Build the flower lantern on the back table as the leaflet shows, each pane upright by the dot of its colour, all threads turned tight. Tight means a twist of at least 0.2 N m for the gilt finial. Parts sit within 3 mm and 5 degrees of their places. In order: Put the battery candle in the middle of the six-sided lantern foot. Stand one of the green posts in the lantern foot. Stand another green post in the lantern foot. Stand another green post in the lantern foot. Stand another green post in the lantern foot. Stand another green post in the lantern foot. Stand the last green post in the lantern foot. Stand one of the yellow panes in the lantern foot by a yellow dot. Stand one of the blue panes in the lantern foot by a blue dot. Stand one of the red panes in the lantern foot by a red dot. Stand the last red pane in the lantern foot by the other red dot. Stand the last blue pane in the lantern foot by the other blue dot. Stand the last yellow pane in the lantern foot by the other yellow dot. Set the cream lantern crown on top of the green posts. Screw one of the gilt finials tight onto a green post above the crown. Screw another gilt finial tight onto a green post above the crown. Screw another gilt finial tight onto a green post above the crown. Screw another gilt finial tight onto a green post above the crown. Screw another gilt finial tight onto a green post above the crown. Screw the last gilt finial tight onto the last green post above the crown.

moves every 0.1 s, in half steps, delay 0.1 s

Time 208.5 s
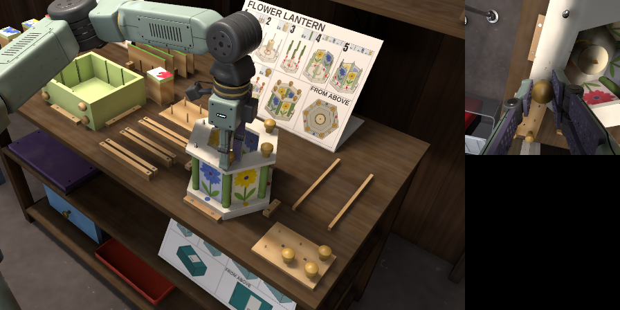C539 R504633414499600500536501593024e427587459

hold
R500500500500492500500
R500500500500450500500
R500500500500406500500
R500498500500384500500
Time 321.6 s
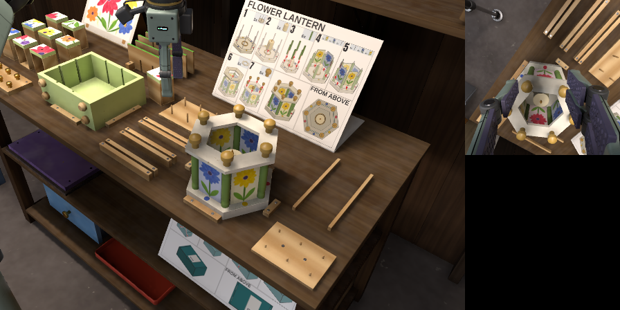C539 R474604436500600500499500600060e391570460

done
